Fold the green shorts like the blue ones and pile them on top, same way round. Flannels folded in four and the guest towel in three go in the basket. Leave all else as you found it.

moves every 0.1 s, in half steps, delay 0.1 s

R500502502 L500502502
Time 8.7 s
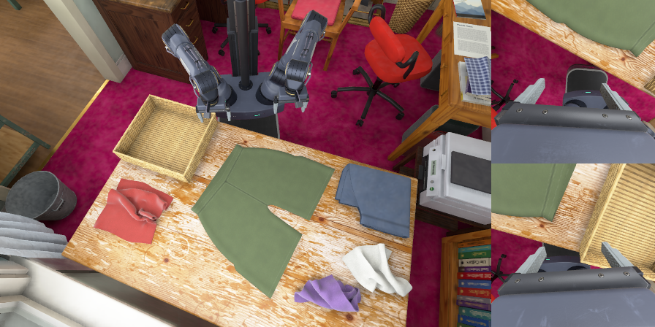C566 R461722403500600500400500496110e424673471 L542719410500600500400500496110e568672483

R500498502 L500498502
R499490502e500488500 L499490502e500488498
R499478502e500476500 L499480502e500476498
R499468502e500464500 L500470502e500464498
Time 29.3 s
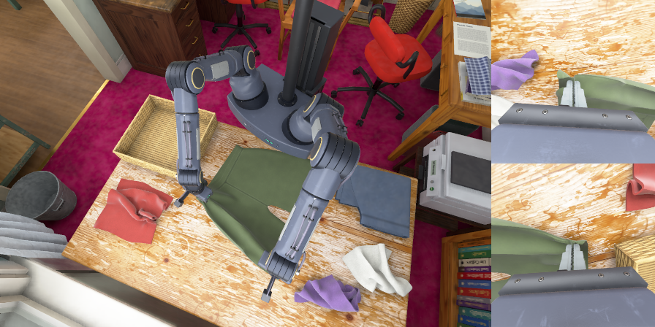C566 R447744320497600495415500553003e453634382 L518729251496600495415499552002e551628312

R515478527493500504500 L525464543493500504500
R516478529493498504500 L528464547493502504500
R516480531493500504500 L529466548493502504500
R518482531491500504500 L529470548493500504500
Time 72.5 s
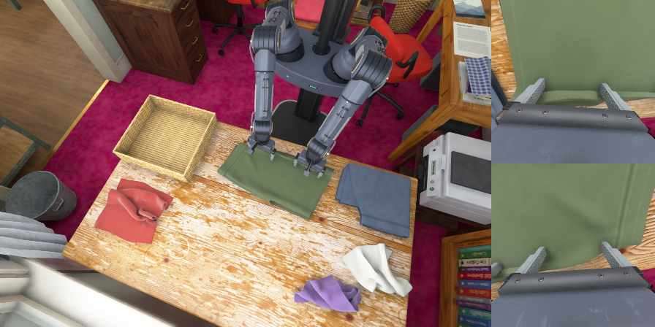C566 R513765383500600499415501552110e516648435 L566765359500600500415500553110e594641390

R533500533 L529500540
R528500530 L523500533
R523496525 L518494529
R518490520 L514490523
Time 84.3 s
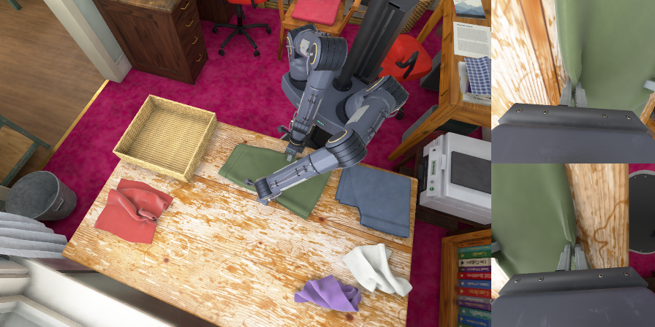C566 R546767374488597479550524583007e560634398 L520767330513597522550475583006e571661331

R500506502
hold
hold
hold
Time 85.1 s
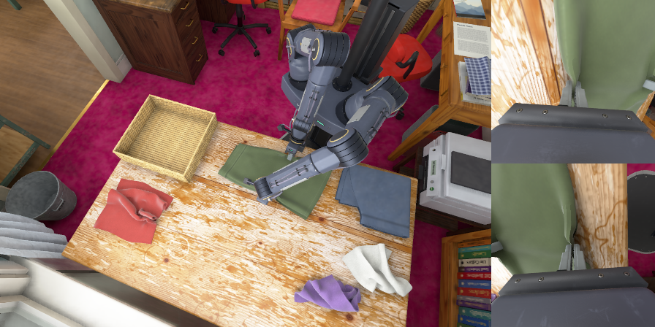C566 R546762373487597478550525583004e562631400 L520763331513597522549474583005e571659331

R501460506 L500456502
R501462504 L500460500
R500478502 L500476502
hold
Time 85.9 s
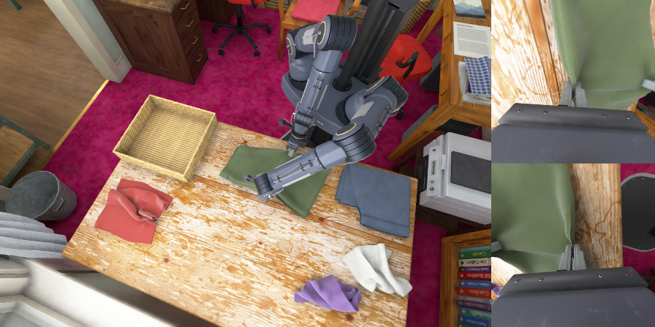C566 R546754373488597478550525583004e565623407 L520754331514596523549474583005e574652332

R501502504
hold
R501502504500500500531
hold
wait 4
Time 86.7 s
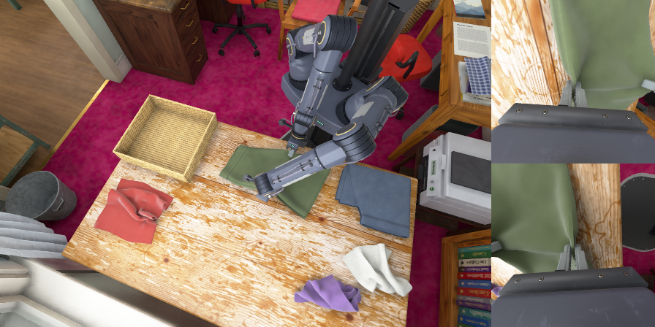C566 R546754374487597478550525583015e565623407 L520754331513596523550474583005e574652332

hold
hold
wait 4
R498502500
hold
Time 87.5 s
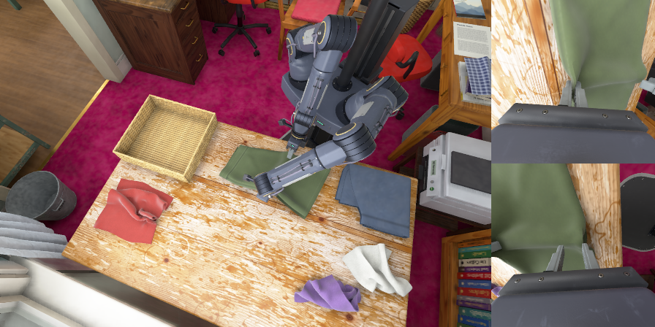C566 R546754374488597478550525583035e565623407 L520754331513597523549474583005e574652332

hold
hold
R500482502500500500505
R500464502500500500510
R503458503
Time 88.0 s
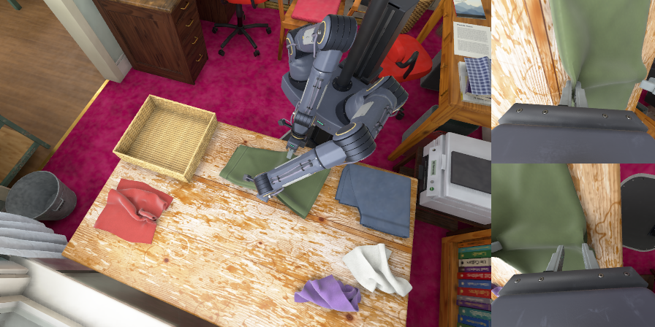C566 R545753373487597478550525583035e565622407 L520754331513596523549474583005e574652332

R501466504500498500514
R500480502502488501500
R500490502503476505504
R500496502504466507500
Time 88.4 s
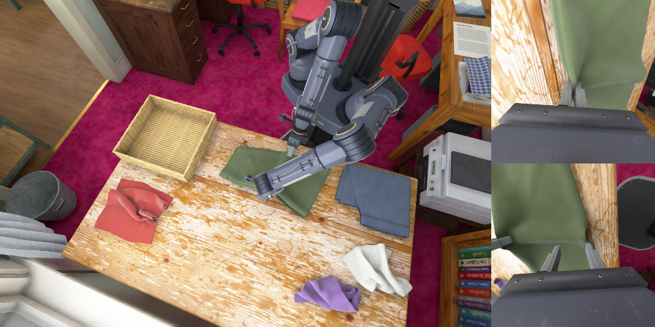C566 R546745374488597479547525585049e567617413 L520754331513597523549474583005e574652332

R500498502506462507504
R500498502506462507500
R501498504506462507504
R501498504505462505500
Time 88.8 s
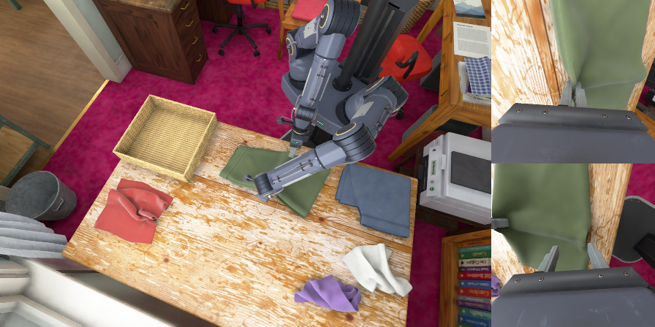C566 R546744373489597479521523595057e566616414 L520754331513596523549474583005e574652332

R503500503505462505505
R503500503506462507500
R501500504506462507504
R501498504506462507500
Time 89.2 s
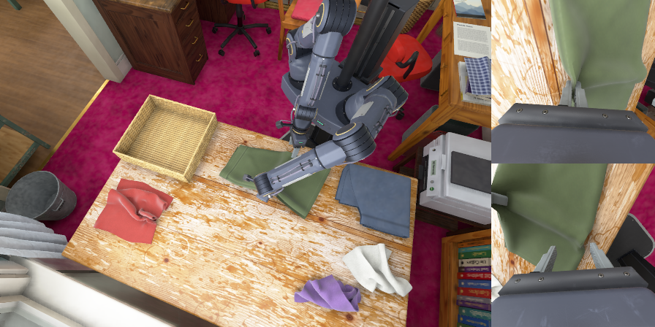C566 R546744374490598480493519598066e563615414 L520754331513596523549474583005e574652332

R501500506506462507504
R503500505504462507500
R503500503503464505504
R501500504505462505500
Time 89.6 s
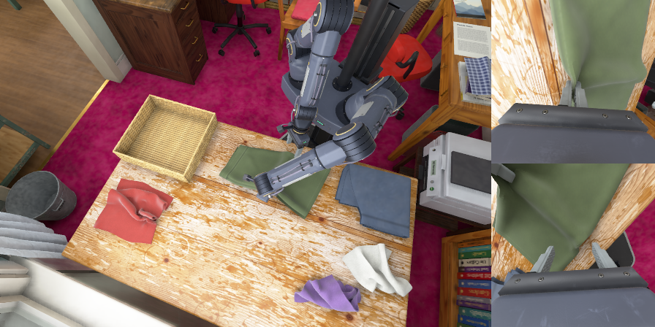C566 R546743375491598481465514593074e561615415 L520754331513596523549474583005e574652332

R501500506506462507504
R503500505506464507500
R503500505506462507504
R501502506506462507500
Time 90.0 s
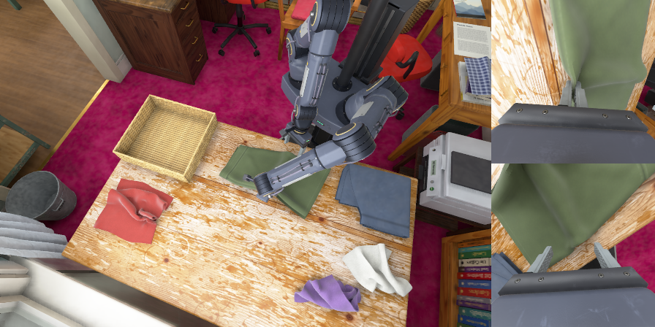C566 R547743375491598483440509580082e559614415 L520754331513596523549474583005e574652332

R501502506506462507504
R503502505506462507500
R503500505505466505500
R501500506503478503500
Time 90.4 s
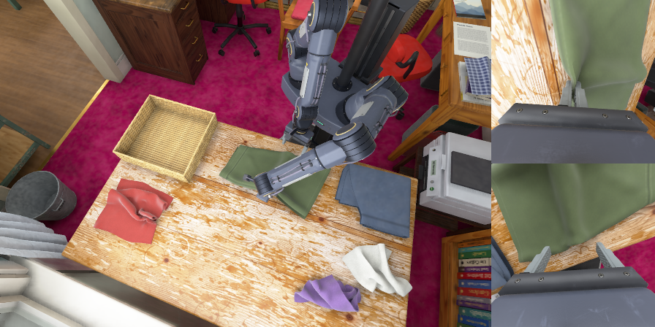C566 R547743376491598485420502560090e557614415 L520754331513597523549474583005e574652332

hold
R500502502
hold
R501506504500500500485
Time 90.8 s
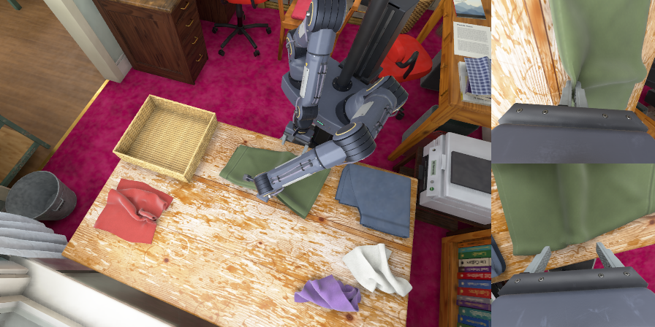C566 R547743376491598485414500552090e556614416 L520754331513597523549474583005e574652332

R508528516505500497500
R514550531509500494470
R515560533511502493500
R514556530513502493470
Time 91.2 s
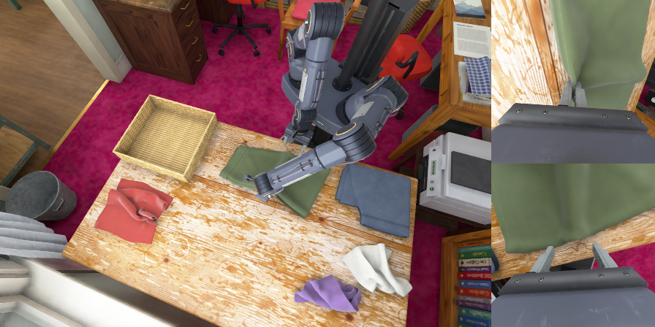C566 R549750380494599490414500552068e555617412 L520754331513597523549474583005e574652332

R510552524512500491500
R507550519510500491493
R502546510507500494500
R503544503505500497500
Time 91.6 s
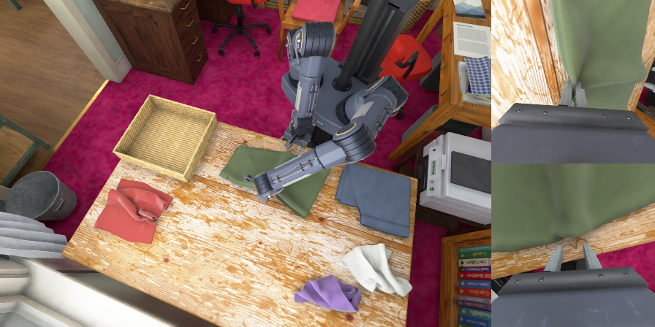C566 R551760384499600498415500552040e551625404 L520754331513597523549474583005e574652332

R500534500
R497522495
R492512492
R490506486
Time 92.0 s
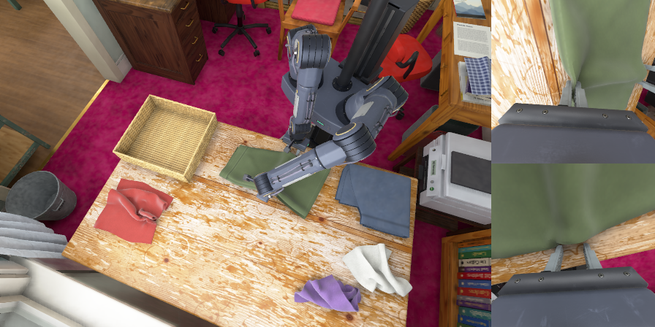C566 R550767383500600500415500552040e548632399 L520754331513597523549474583005e574652332

R487502481
R486502477
R483502473
R481502472
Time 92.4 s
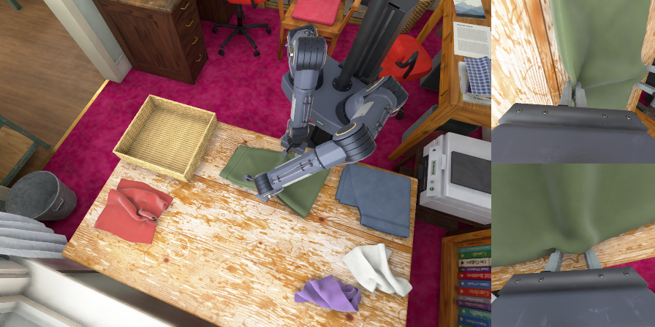C566 R547767378500600500415500552040e545634399 L520754331513597523549474583005e574652332

R487500483
hold
hold
hold
R500500502494496491500
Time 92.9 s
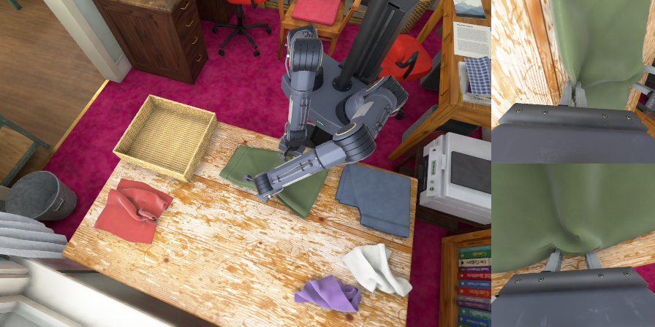C566 R545767376500600500415500552040e544634399 L520754331513597523549474583005e574652332

R501498504489494482500
R500496506488492478500 L500502502
R501496504488492478500
R500498502489498480500
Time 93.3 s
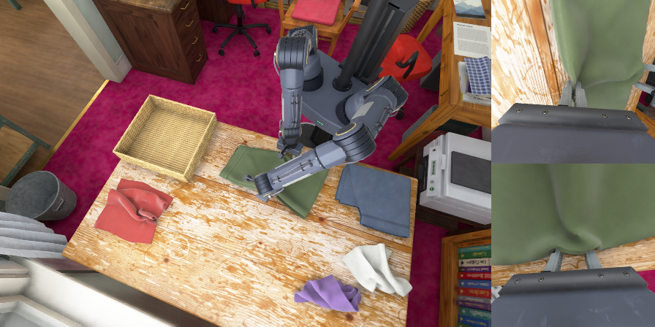C566 R545766376511599494413512548040e532634402 L520754331513597523549474583005e574652332

R500498498490504484500
R497500495494512491500
R494502493497522497500
R495502489500526500500
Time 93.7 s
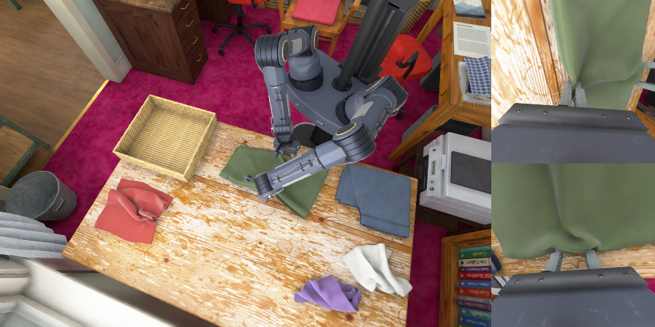C566 R545765375521597487416525549040e519636407 L520754331513597522549474583005e574652332

R495502489500524500500
R496502493500516500500
hold
hold
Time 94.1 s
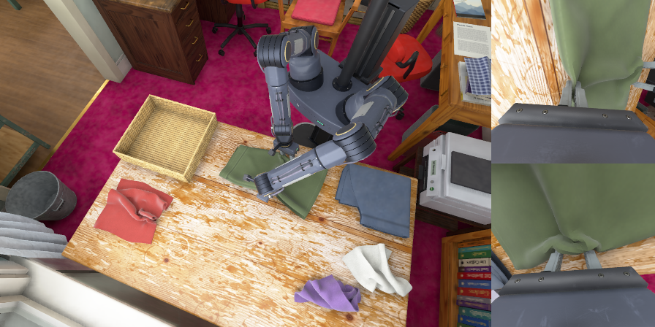C566 R544765373519597484426525562040e520636406 L520754331513597522549474583005e574652332

hold
R511498518
R519492532500500500505
R519478532503508503500
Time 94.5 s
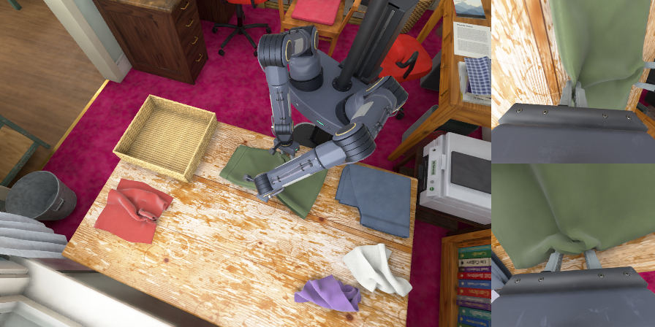C566 R545765375519597484426525562040e521635406 L520754331513596523549474583005e574652332

R509464520505518505512
R505450513508522506500
R502442510510526508516
R502452508508528506500
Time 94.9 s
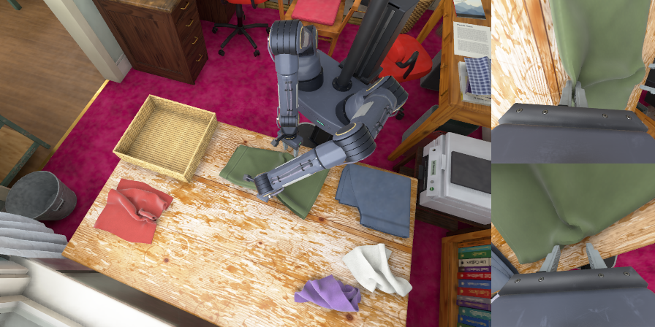C566 R547756379514598486434519572056e529626409 L520754331513596523549474583005e574652332

R503472505505530505503
R503488503503534503500
R502496500499536502500
R503498497496538501500
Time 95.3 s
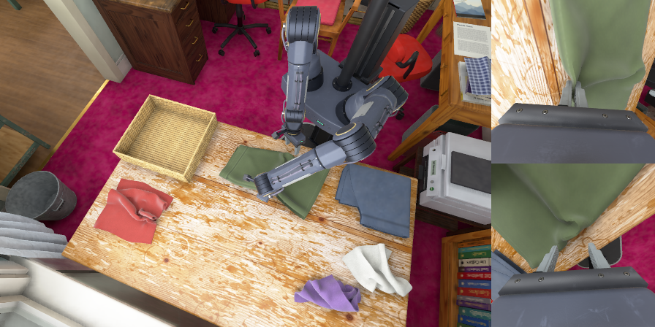C566 R547750380507599487452515587059e540619412 L520754331513597523549474583005e574652332

R504500499496538499505 L500500502
R503500497496536499500
R501500498496536501500
R503498495496538501500
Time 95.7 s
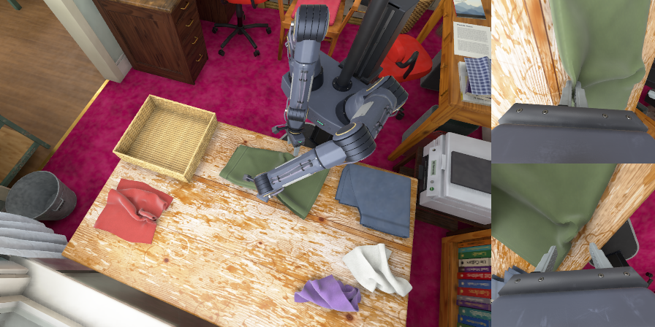C566 R548750379503598483478518596064e546618412 L520754331513597523549474583005e574652332

R503498495496538501504
R503500495496538501500
R503502495496536501503
R502500493496536499500
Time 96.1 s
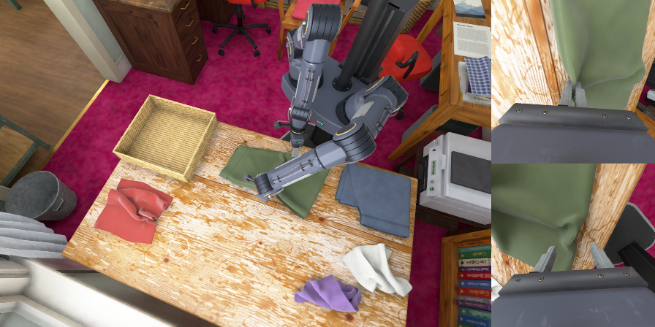C566 R548749377497598480506520598071e554618411 L520754331513597523549474583005e574652332

R502500491496536499500
R501500489496538501500
R503502489496538501504
R503502487496536501500
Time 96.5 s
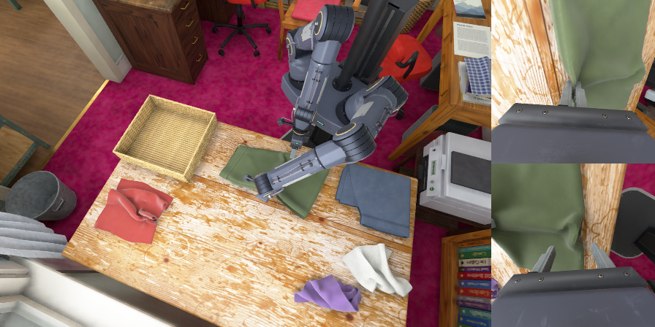C566 R549749375491597479535523591075e565619411 L520754331513597523549474583005e574652332

R501502487496534501500
R500500492498522500500
hold
hold
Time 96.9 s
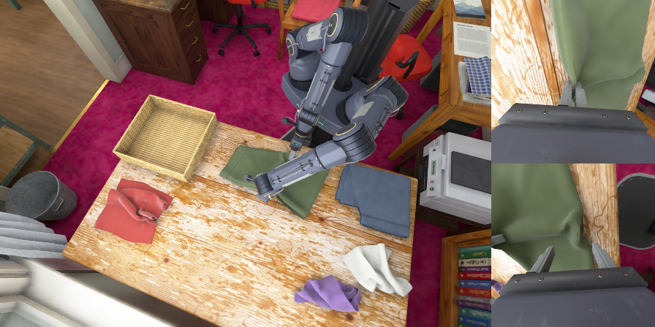C566 R549749373487597479550524583075e572620410 L520754331513597523549474583005e574652332

hold
R496520507498498500500
R490538511496500501500
R486544510496500501500
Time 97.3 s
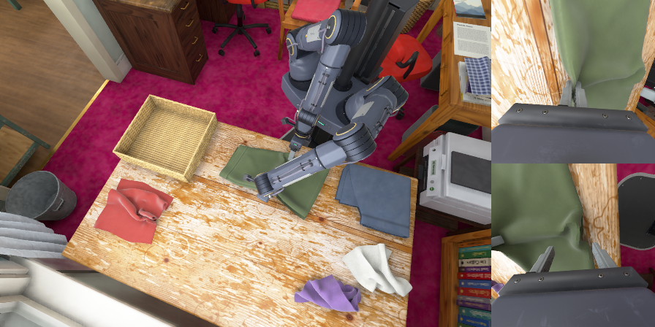C566 R548753373487597478550525583075e568622408 L520754331513597522549474583005e574652332

R487542507
R491536504496500501500
R493530504
R497528503
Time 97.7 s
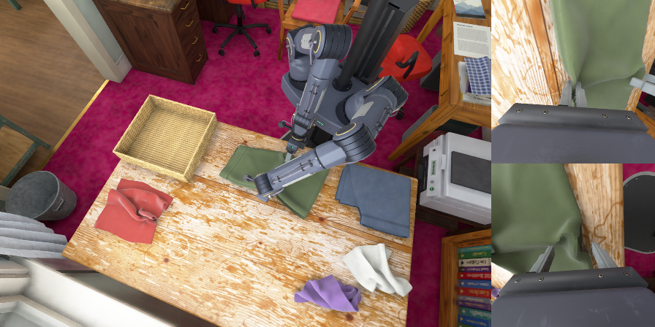C566 R546760374486596476549527583075e562627403 L520754331513597523549474583005e574652332

R499526502502500500497
R500522500
R500516498
R500510498
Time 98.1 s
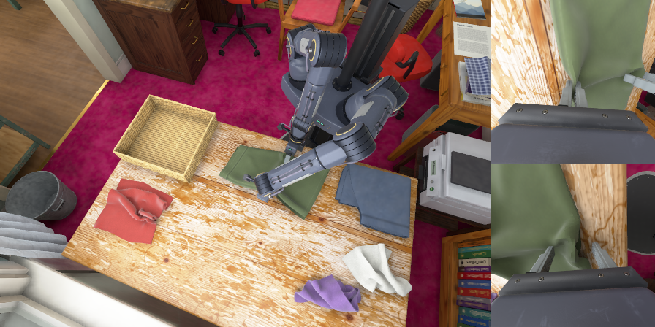C566 R545764374486596477550526583075e560631400 L520754331513597523549474583005e574652332

R498506499502500500500
R498506499502500500492
R495506497500500500488
R497504497
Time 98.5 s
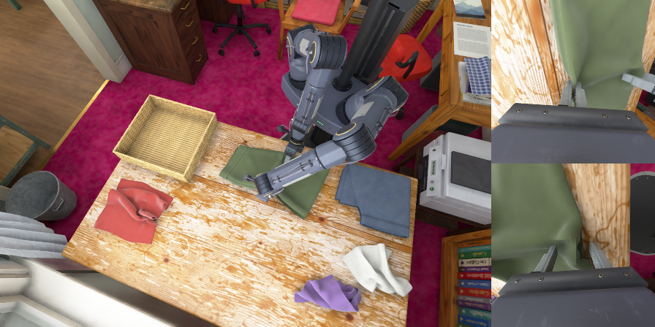C566 R545765373487597479550525583060e560633399 L520754331513597523549474583005e574652332

R497504497500500500496
R497504495
R497504497500500500496
R494504493
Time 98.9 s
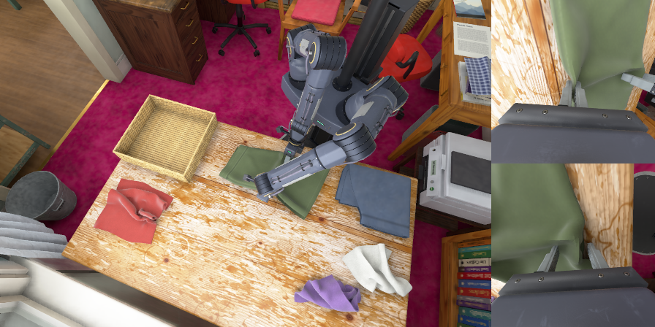C566 R544766372487597479550524583052e560633398 L520754331513597523549474583005e574652332

R495502495
R495502495
hold
hold
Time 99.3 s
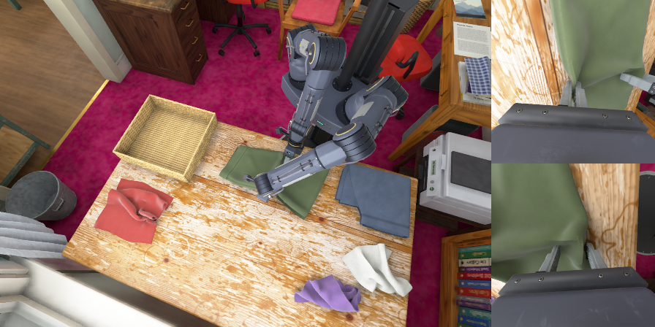C566 R543766371487597479550524583052e559633398 L520754331513597523549474583005e574652332

R500506500505500497500
R500508500511500493500
R500508502513500493500
R500508502513500493500e495504497
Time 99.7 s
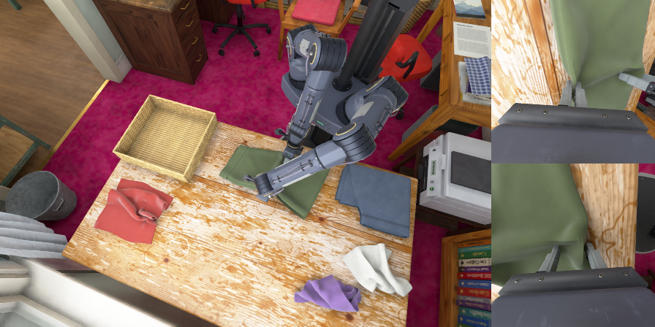C566 R543766371491598484550518584052e560634398 L520754331513597523549474583005e574652332

R500508502515500492500e491506496
R499508502513500493500e493506496
R500506502507500494500e497506497
hold
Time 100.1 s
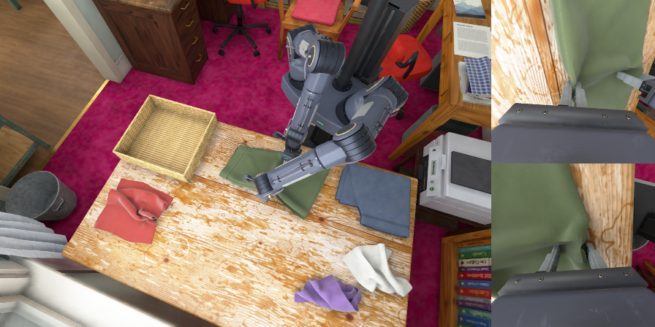C566 R543767371496600494551507586052e559635397 L520754331513596523549474583005e574652332

hold
hold
hold
hold
R500506502
hold
hold
hold
R500508502
hold
R500506502
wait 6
R500506502500500500495
hold
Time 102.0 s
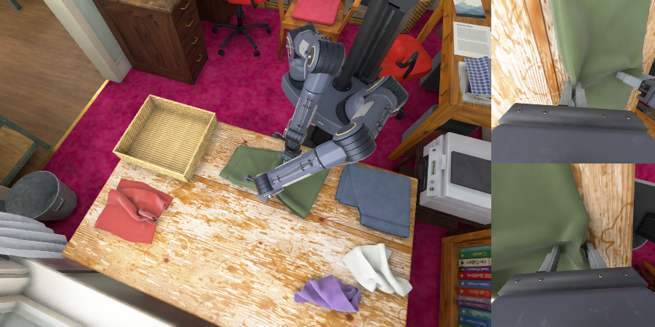C566 R543767371497600494551507586052e559636397 L520754331513596523549474583005e574652332

R500508502500500500495
hold
R501506504
hold
R501506504500500500495
R500506502
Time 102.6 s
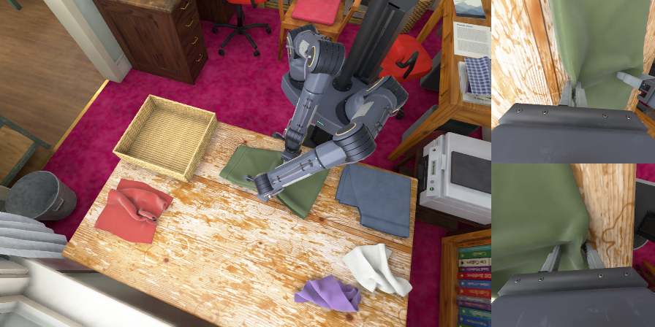C566 R543767371496600493551507586047e559636397 L520754331513596523549474583005e574652332

R500508500500500500490
R498506499
R498506500500500500495
R498508500498500500500
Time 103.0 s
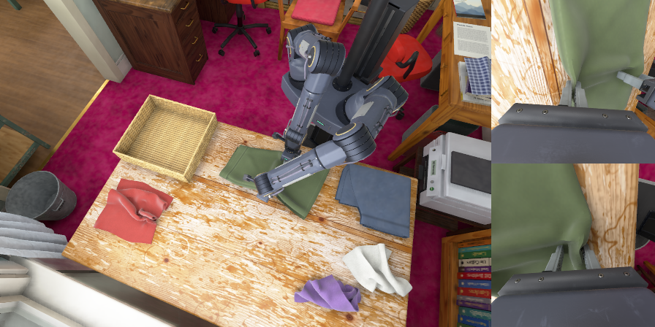C566 R543767370496600493551508585034e559636397 L520754331513596523549474583005e574652332

R500508500498500500495
R498506499
R498506500500500502495
R498508499499500502500
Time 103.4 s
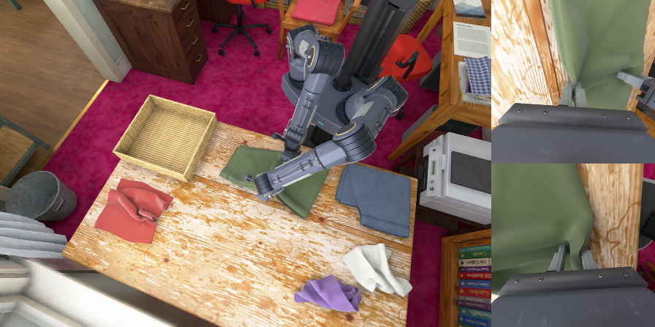C566 R542767369495599491551510585024e559636397 L520754331513596523549474583005e574652332

R500506500496500501495
R498506499496500501500
R498508500497500503495
R500506498497500503500
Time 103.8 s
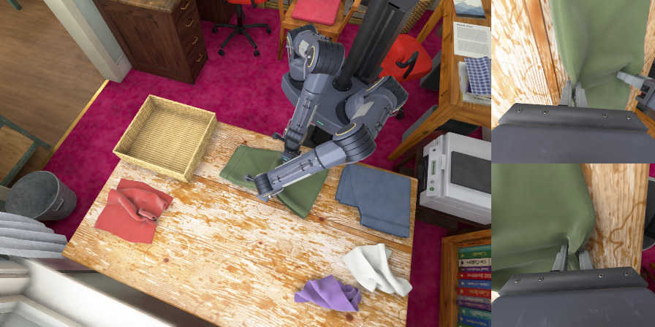C566 R541767368493599488551514585016e559636397 L520754331513596523549474583005e574652332

R500506500497500503492
R498506499495500503492
R498506499491500504495
R498506499489500505495
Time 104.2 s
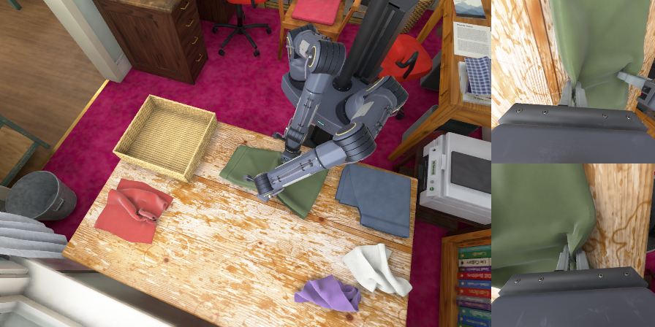C566 R541767367491598485550518584008e559636397 L520754331513597523549474583005e574652332

R498506499491500504500
hold
R498506500499500502500
hold
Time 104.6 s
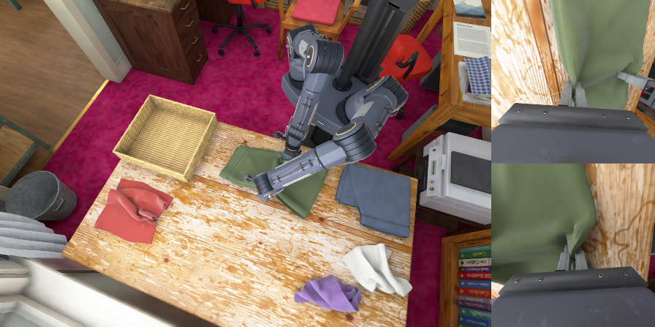C566 R541767367489597480550523583008e558635397 L520754331513597522549474583005e574652332

hold
hold
R500486500 L500498502
R502466501 L500496502
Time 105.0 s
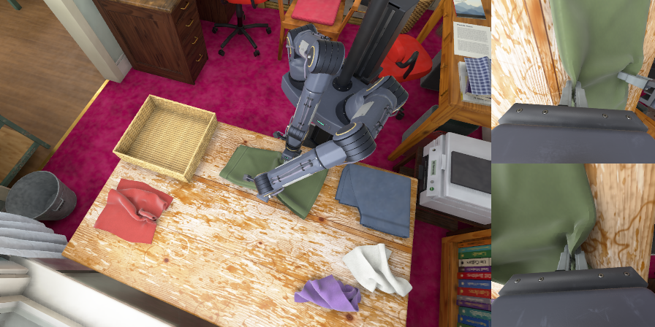C566 R541767367488597480550523583007e559636397 L520754331513597523549474583005e574652332

R503452503498500500500 L500492502498500500500
R503450505 L499488504
R503448505 L499484502
R501450506 L499482502
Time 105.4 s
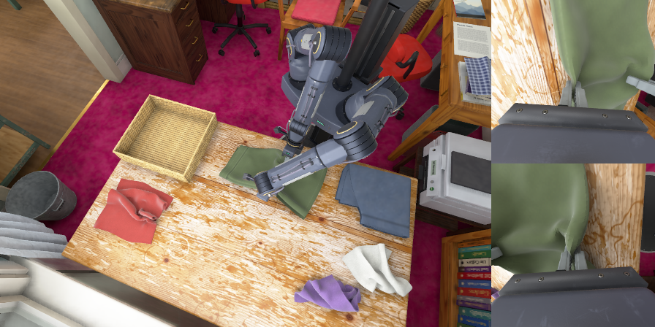C566 R541757367488597479550524583006e562628402 L519752331513597522550474583005e574650333

R499446504499502502500 L499476502
R499446504 L497472503
R499444504 L497462503498502500500
R497444505 L495452503
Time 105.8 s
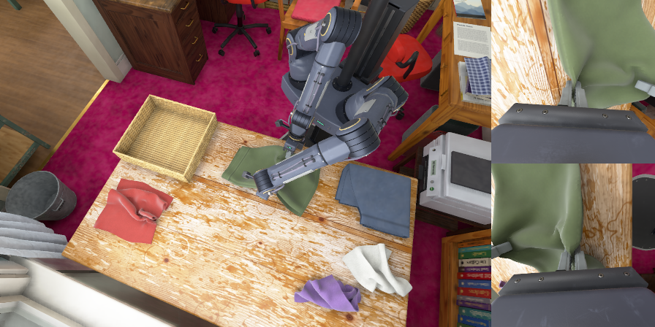C566 R541745367487597478550525583006e567620410 L519746331513597522550475583005e575647333

R495442505 L495440505500500500500
R493442504 L495434505
R493440504 L495430505
R493440504 L493430506
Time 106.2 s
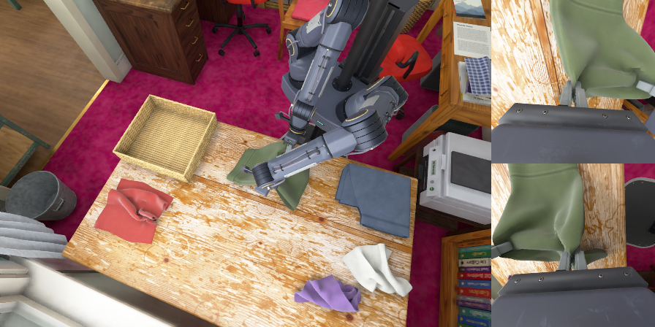C566 R540732368487597478550525583006e571613418 L518733331513597521550475583005e577641335

R495442503 L495434503
R497442503 L499436502
R499442502500498500500 L500438502
R499442502 L500438502500498500500
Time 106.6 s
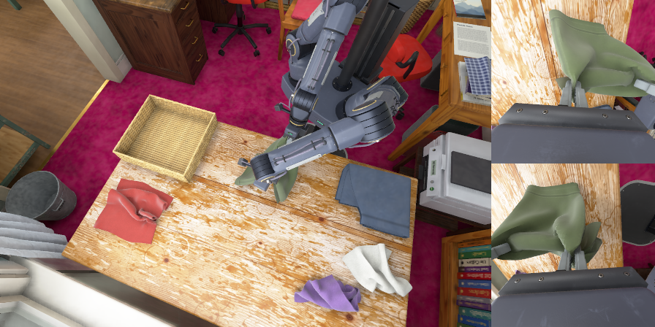C566 R539720368487597478550525583006e573608428 L517719332513597521550475583005e579635338

R497440503500498500500 L500440502
R499442504 L501444504500498500500
R499440504500498500500 L500440502
R499442502 L500440502500498500500
